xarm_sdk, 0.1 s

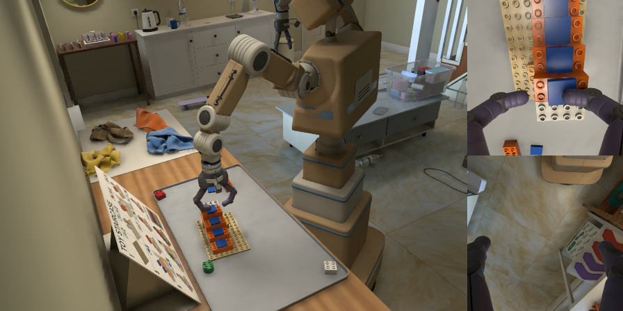R 349 -213 352, 0 0 -100, 0 100 0, 126, tips 0 -74 146, 0 74 147. L 104 666 91, 0 1 -100, 60 80 0, 35, tips 0 26 128, 0 -25 130. Base. Camera -530 1361 814, 54 -68 -50, -81 -58 -8
right.set_servo_cartesian([348.8, -213.5, 351.9, 180.0, -0.1, 180.0])
right.set_gripper_position(850)
right.move_thumb(0.0, -74.4, 146.1)
right.move_index(0.0, 73.7, 146.7)
left.set_servo_cartesian([103.8, 666.1, 91.2, 179.7, -0.3, 143.0])
left.set_gripper_position(236)
left.move_thumb(0.0, 26.1, 128.0)
left.move_index(0.0, -25.5, 130.1)
base.move(0.0, 0.0, 0.0)

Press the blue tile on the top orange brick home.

right.set_servo_cartesian([348.8, -213.5, 351.8, 180.0, -0.1, 180.0])
right.move_index(0.0, 73.6, 146.8)
left.set_servo_cartesian([102.6, 664.1, 80.9, 180.1, -0.3, 143.1])
left.set_gripper_position(240)
left.move_thumb(0.0, 26.3, 130.4)
left.move_index(0.0, -24.7, 130.1)
base.move(0.2, -0.1, 0.0)
